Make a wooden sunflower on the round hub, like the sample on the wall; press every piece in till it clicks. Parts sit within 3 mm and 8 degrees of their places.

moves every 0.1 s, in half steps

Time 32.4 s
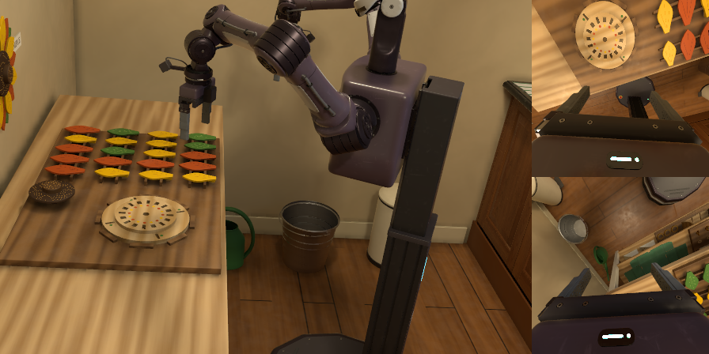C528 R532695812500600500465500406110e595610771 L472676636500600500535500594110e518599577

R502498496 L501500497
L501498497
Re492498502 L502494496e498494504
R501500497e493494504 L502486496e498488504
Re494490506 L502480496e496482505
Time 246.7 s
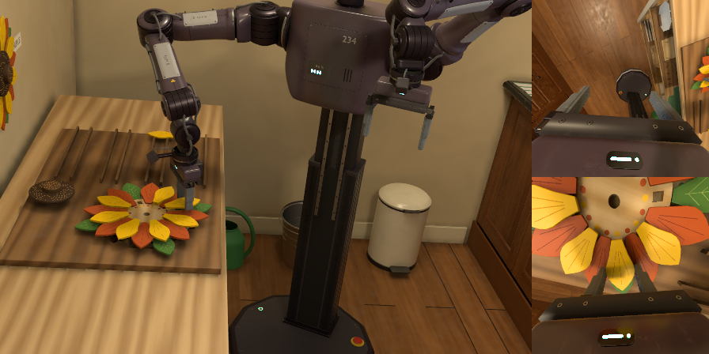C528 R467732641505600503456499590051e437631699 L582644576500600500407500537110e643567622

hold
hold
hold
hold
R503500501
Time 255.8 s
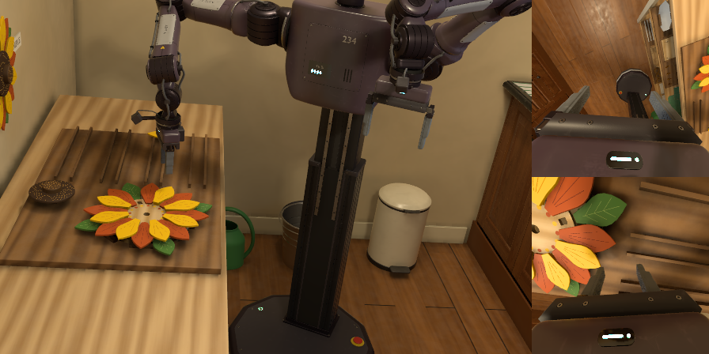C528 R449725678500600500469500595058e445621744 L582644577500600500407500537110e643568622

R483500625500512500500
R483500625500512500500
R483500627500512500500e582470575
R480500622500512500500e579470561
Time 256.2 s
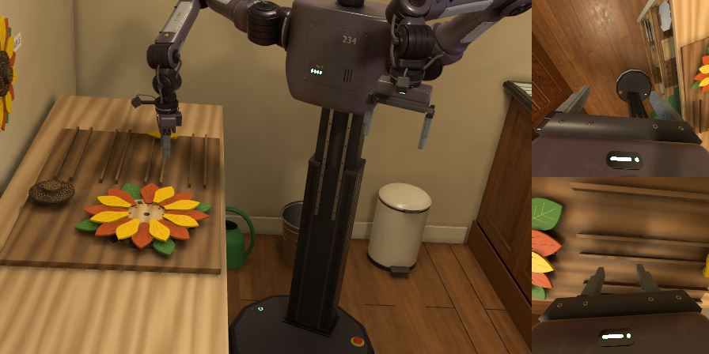C528 R444725705500600500478500598058e462615765 L583644577500600500407500537110e643568622

R480500622500512500500e577470550
R481500624501512502500e569472537
R481502621501512502500e562476529
R485500615500510500500e542468513
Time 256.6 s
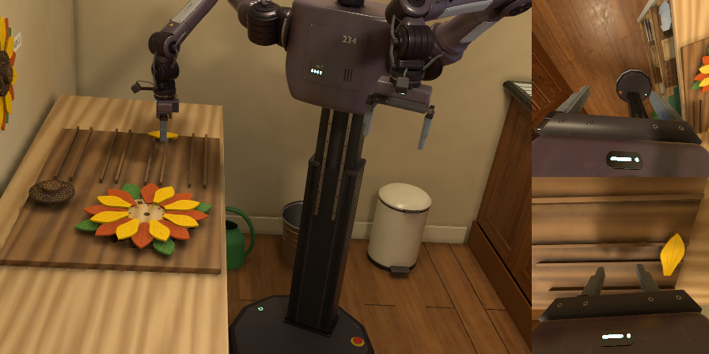C528 R439725732500600500487500599058e478609775 L582644577500600500407500537110e643568622

R485500603500508500500e516454496
R487500590500506500500e496450484
R487504574500504500500e487458482
R491508561e480474481
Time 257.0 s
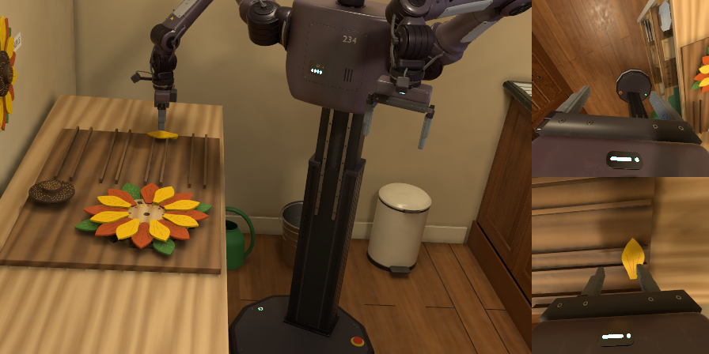C528 R435726752500600500492500600058e479599772 L582644577500600500407500537110e642567622

R496514541501502502500e479488484
R500518521e480498489
R501514506e484504493
hold
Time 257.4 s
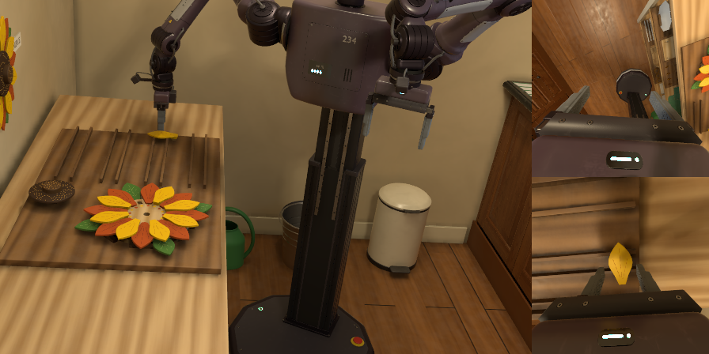C528 R434729758500600500493500600058e475597770 L582644577500600500407500537110e643568622

R503500501
hold
hold
R501516502
R501534502
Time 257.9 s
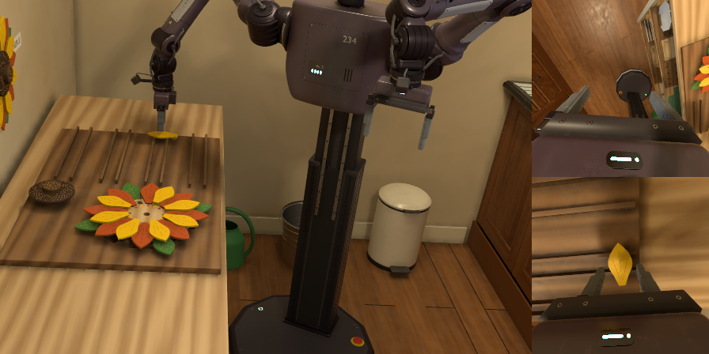C528 R434731758500600500493500600058e475598770 L583644577500600500407500537110e643568622

R502536499
R503528501
R503518501
R503508501500500500500
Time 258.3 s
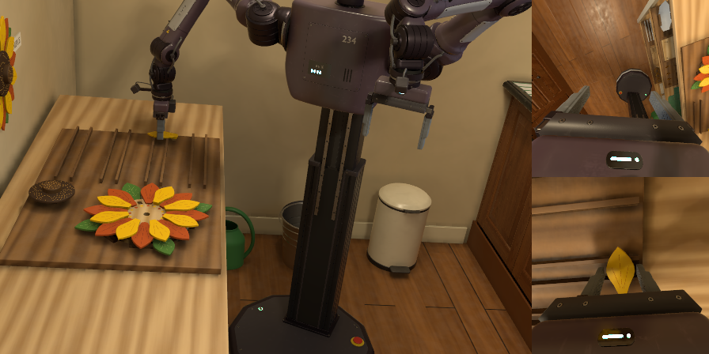C528 R434738758500600500493500600058e471603769 L582644577500600500407500537110e643568622

hold
R503500501
R503500501500500500482
hold
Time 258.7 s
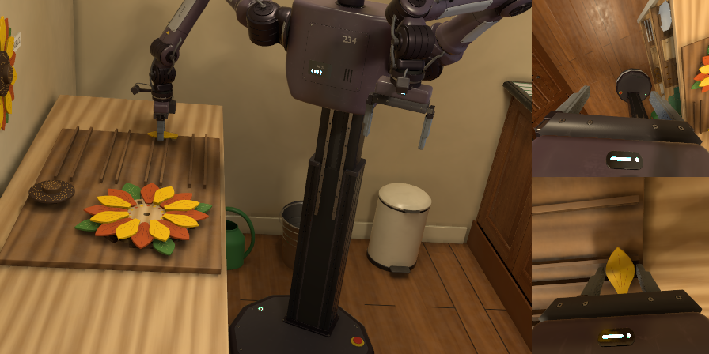C528 R434738758500600500493500600058e470603769 L583644577500600500407500537110e643568622

hold
hold
hold
hold
hold
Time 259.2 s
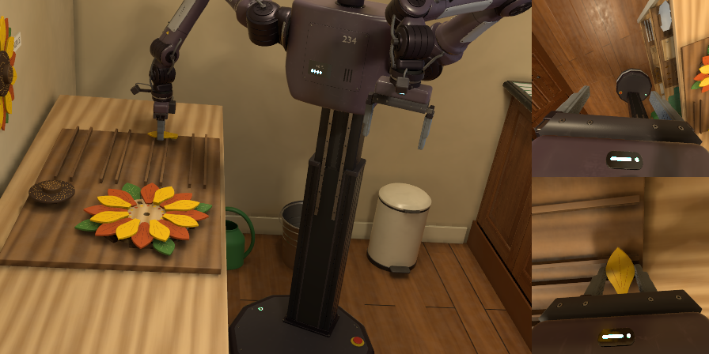C528 R434738758500600500493500600051e470603769 L582644577500600500407500537110e643568622

hold
R502472499
R501446493500502500500
R503440464500510500500e526470506
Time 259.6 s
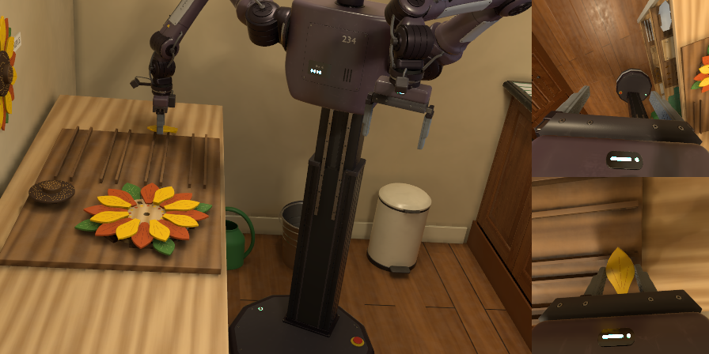C528 R434731756500600500495500600051e473599769 L582644577500600500407500537110e643568622

R501448428500518500500
R498466400500528500500
R496488385500538500500
R495498378500542500500e454542485
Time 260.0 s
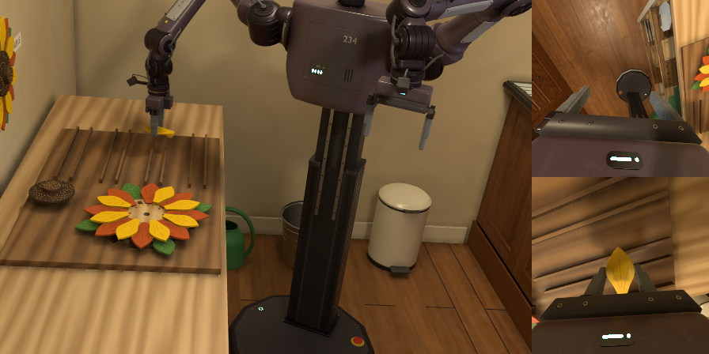C528 R433725733500600500519500598051e472599768 L583644576500600500407500537110e642568622

R496498380500542500500e450548480
R496498380500542500500e441548469
R499498381500544500500e433546455
R500496378500544500500e433546446
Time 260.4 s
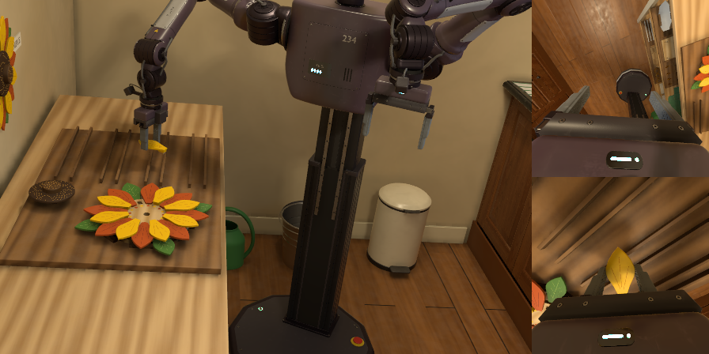C528 R433725706500600500549500587051e459609762 L582644577500600500407500537110e643567622

R497496377498542501500e435546434
R498498379500542500500
R499498381500544500500
R497494382498542501500
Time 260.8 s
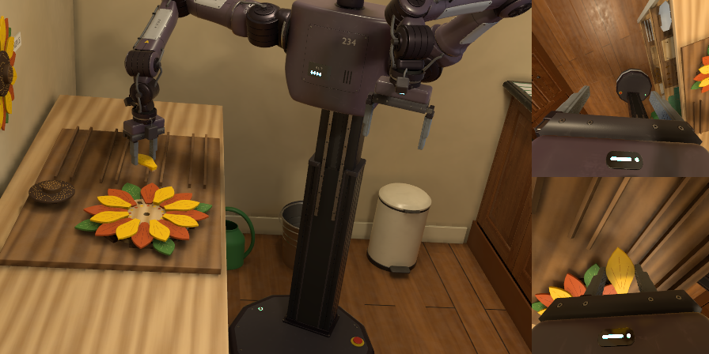C528 R432725679500600500575500567051e446619745 L582644576500600500407500537110e643568623

R499496390500540500500
R499498402500534500500e465526410
R499502413498528501500e471520417
R500514431498518501500e483520429
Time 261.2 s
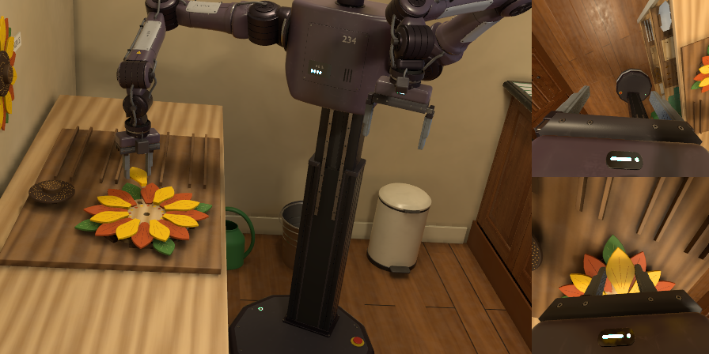C528 R431725658500600500588500547051e438625727 L582644576500600500407500537110e643567622

R500524452501508502500e488518442
R501528477
R501524493498502501500
R502516503
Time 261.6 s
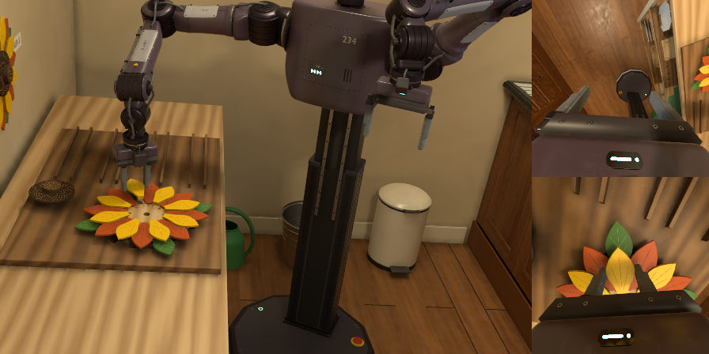C528 R431731653500600500590500544051e437628719 L582644576500600500407500537110e643567622

R504504502
hold
hold
hold
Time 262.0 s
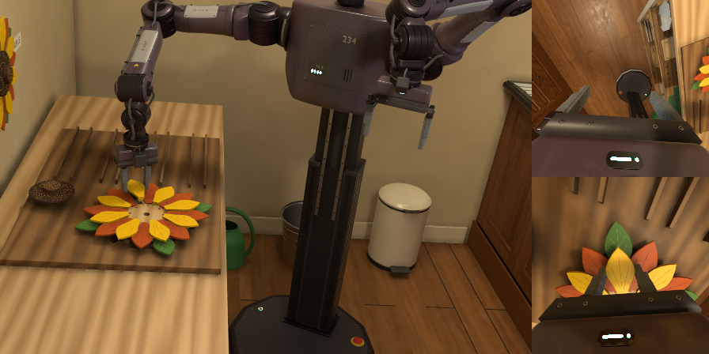C528 R431732653500600500590500545051e437628719 L582644577500600500407500537110e643567622

hold
R504502502
R502506503
R501508502
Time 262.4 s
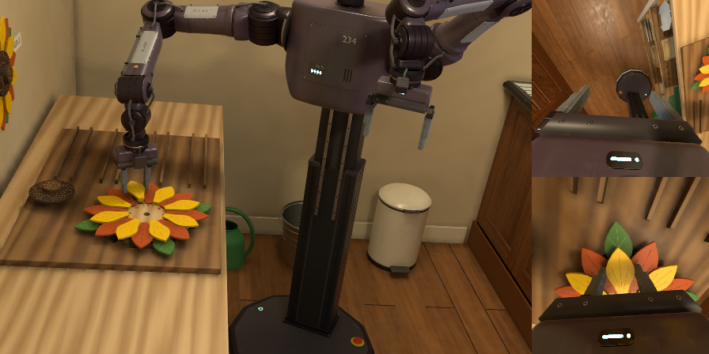C528 R431733653500600500590500545051e437628718 L582644577500600500407500537110e643567622

R503508501
R504510500
R503508501
R503504501
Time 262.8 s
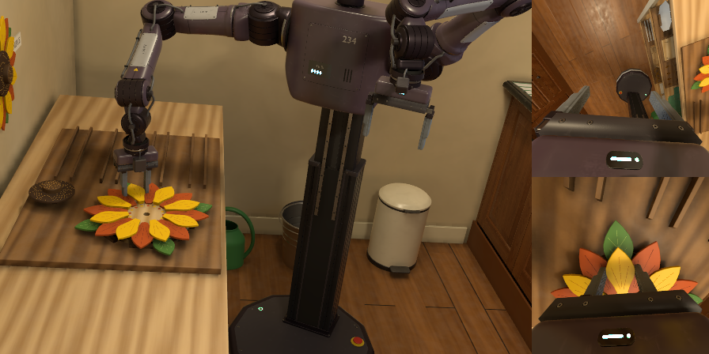C528 R432735653500600500590500545051e437629717 L582644577500600500407500537110e643567622

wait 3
R501500502500500500510
R501500502500500500508
hold
hold
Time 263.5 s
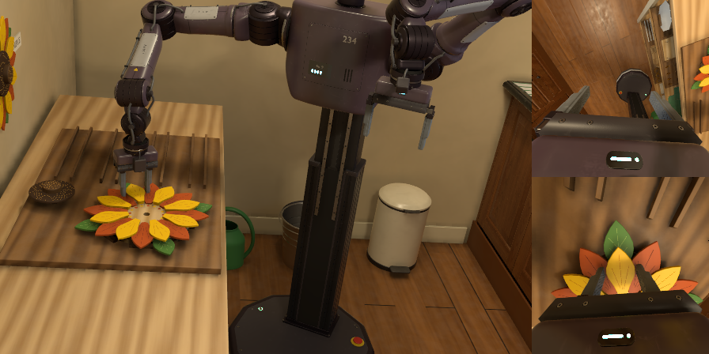C528 R431735652500600500590500545059e437629717 L583644577500600500407500537110e643567622

R504500502
hold
R504490502
R504474500
R507466492500500500460
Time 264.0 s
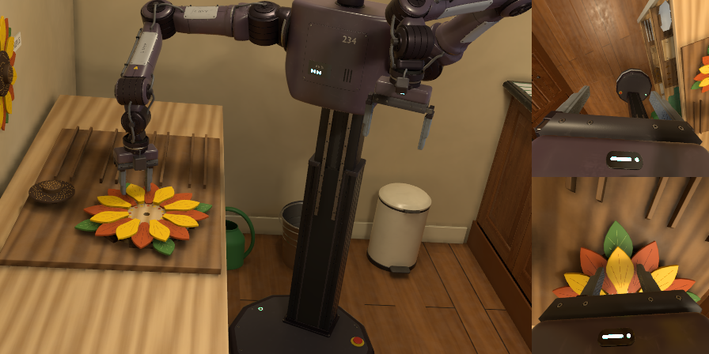C528 R432732652500600500589500545059e437629718 L582644577500600500407500537110e643567622

R512472481500500500460
R515484473500500500460
R515494471500500500460
R516502472500500500460
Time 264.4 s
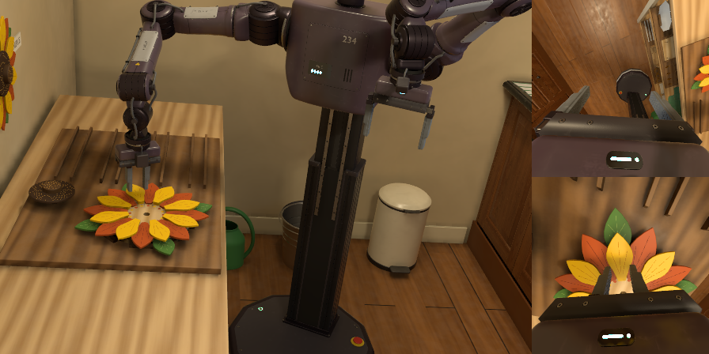C528 R434729647501600500590500545026e436629715 L582644577500600500407500537110e643567622

R515504478
R512508484
R508510493
R505514497
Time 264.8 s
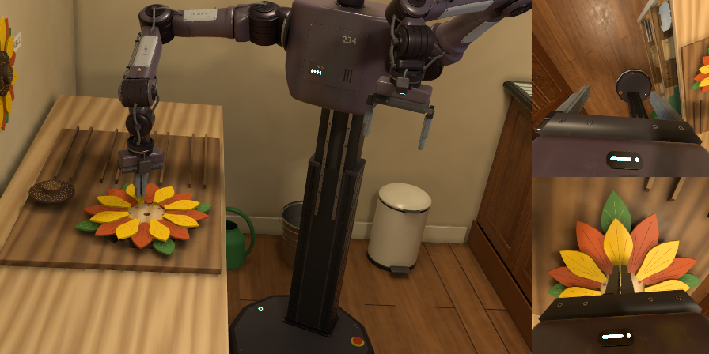C528 R436731643501600500589499545000e436630710 L582644576500600500407500537110e643567622

R502518499
R503522501
R503526501
R504532502
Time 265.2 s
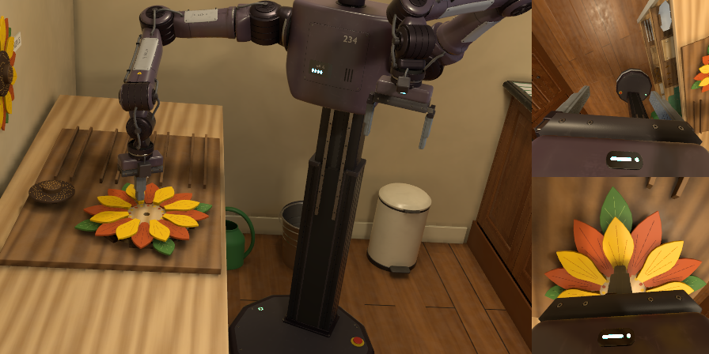C528 R436733643500600500590500544000e436631709 L583644577500600500407500537110e643567622

R504532502
hold
hold
hold
